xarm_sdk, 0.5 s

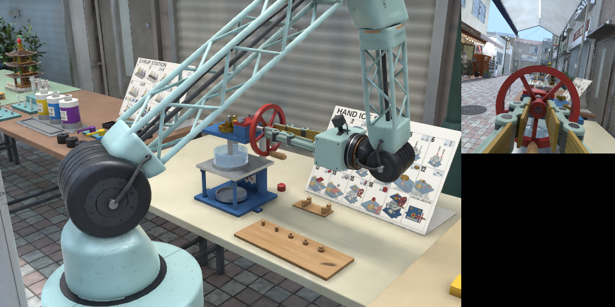R 125 -614 268, 100 0 0, 0 -100 0, 27. Base. Camera -679 415 686, 65 -68 -35, -73 -68 -3
arm.set_servo_cartesian([124.5, -613.7, 268.1, 84.4, -89.7, 95.5])
arm.set_gripper_position(131)
base.move(0.0, 0.0, 0.0)

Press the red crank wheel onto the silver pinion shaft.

arm.set_servo_cartesian([128.0, -613.4, 268.4, 56.6, -89.7, 123.1])
arm.set_gripper_position(0)
base.move(-0.2, 0.0, 0.0)
